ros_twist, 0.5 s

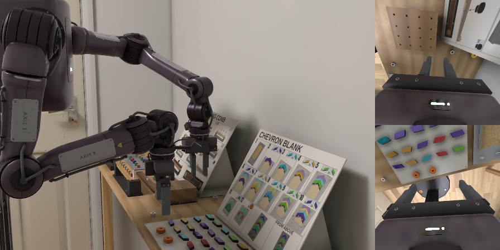R 361 -105 124, 0 0 -100, 0 -100 0, 110. L 523 234 104, -1 0 -100, 99 16 -1, 31. Base. Camera 229 -1284 531, 16 97 -17, 99 -17 -1

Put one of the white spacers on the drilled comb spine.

right_twist: {linear: {x: 0.000, y: 0.000, z: 0.000}, angular: {x: 0.00, y: 0.00, z: 0.00}}
right_gripper: {position: 0.110}
left_twist: {linear: {x: 0.102, y: 0.005, z: -0.086}, angular: {x: -0.01, y: 0.00, z: 0.00}}
left_gripper: {position: 0.031}
cmd_vel: {linear: {x: 0.000, y: 0.000}, angular: {z: 0.000}}
